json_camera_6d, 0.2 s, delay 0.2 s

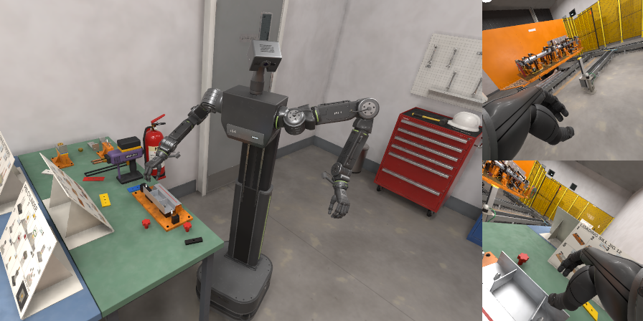R -445 93 1495, -15 98 15, -54 5 -84, 39, tips 12 14 104, 20 65 106, 6 65 106, -9 34 55, -18 33 50. L 394 232 1287, -40 89 20, -23 -31 92, 18, tips 12 -24 105, 17 -55 105, 3 -54 105, -10 -55 102, -23 -56 92. Base. Camera 1009, 10 -87 -49
{"right": {"position": [-0.445, 0.093, 1.495], "rotation": [0.825, 0.207, -0.525, -0.545, 0.050, -0.837], "gripper": 0.039, "thumb": [0.012, 0.014, 0.104], "index": [0.020, 0.065, 0.106], "middle": [0.006, 0.065, 0.106], "ring": [-0.009, 0.034, 0.055], "little": [-0.018, 0.033, 0.050]}, "left": {"position": [0.394, 0.232, 1.287], "rotation": [-0.886, -0.326, -0.329, -0.227, -0.312, 0.922], "gripper": 0.018, "thumb": [0.012, -0.024, 0.105], "index": [0.017, -0.055, 0.105], "middle": [0.003, -0.054, 0.105], "ring": [-0.010, -0.055, 0.102], "little": [-0.023, -0.056, 0.092]}, "base": [0.000, 0.000, 0.000]}

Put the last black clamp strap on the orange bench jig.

{"right": {"position": [-0.367, 0.148, 1.424], "rotation": [0.966, 0.029, -0.256, -0.257, 0.171, -0.951], "gripper": 0.039, "thumb": [0.012, 0.014, 0.104], "index": [0.020, 0.065, 0.106], "middle": [0.005, 0.064, 0.105], "ring": [-0.009, 0.034, 0.055], "little": [-0.018, 0.033, 0.049]}, "left": {"position": [0.394, 0.232, 1.286], "rotation": [-0.886, -0.326, -0.329, -0.227, -0.313, 0.922], "gripper": 0.018, "thumb": [0.012, -0.024, 0.105], "index": [0.017, -0.055, 0.106], "middle": [0.003, -0.054, 0.105], "ring": [-0.010, -0.055, 0.102], "little": [-0.023, -0.056, 0.092]}, "base": [0.000, 0.000, 0.000]}
